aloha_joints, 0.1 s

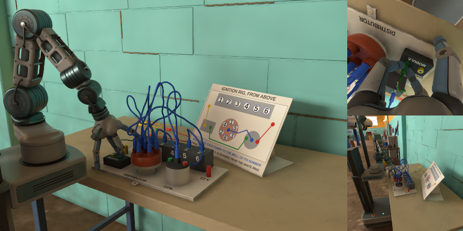R joints -75 135 6 145 -14 13 -126, 324 -63 57, 34 -12 -93, 32 95 0, 6, tips 0 -13 156, 98 0 155, 0 12 156, -99 0 156. Torso joints 575. Base. Camera -455 -994 529, 73 62 -27, 64 -77 -2
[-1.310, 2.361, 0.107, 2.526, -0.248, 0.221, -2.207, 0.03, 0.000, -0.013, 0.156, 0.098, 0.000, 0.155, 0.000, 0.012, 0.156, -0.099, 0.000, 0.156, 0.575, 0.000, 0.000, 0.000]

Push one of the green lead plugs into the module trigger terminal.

[-1.307, 2.355, 0.129, 2.530, -0.238, 0.204, -2.210, 0.00, 0.000, 0.008, 0.143, 0.097, 0.000, 0.155, 0.000, -0.021, 0.133, -0.098, 0.000, 0.156, 0.574, 0.000, 0.000, 0.000]
